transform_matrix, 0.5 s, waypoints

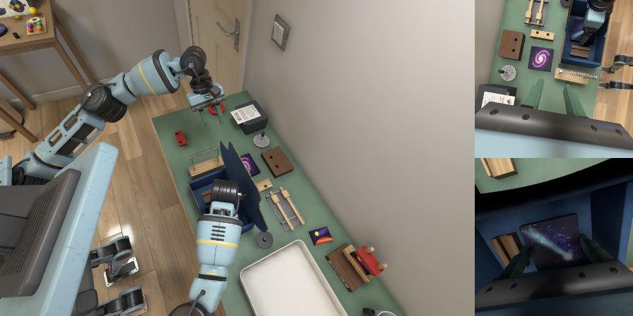R 613 -48 25, 0 2 -100, 0 -100 -2, 95. L 688 202 217, 11 -42 -90, -99 2 -13, 40. Base. Camera 507 -267 814, 27 45 -85, 90 -43 6
right matrix: 1.000 0.003 -0.001 0.613 0.003 -1.000 0.016 -0.048 -0.001 -0.016 -1.000 0.025; gripper: 0.095
left matrix: -0.067 -0.992 0.107 0.688 -0.906 0.015 -0.424 0.202 0.419 -0.125 -0.899 0.217; gripper: 0.040
base: 0.000 0.000 0.000

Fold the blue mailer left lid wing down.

right matrix: 1.000 -0.003 -0.003 0.612 -0.003 -1.000 0.012 -0.047 -0.003 -0.012 -1.000 0.019; gripper: 0.107
left matrix: -0.067 -0.992 0.107 0.688 -0.905 0.015 -0.424 0.203 0.419 -0.126 -0.899 0.217
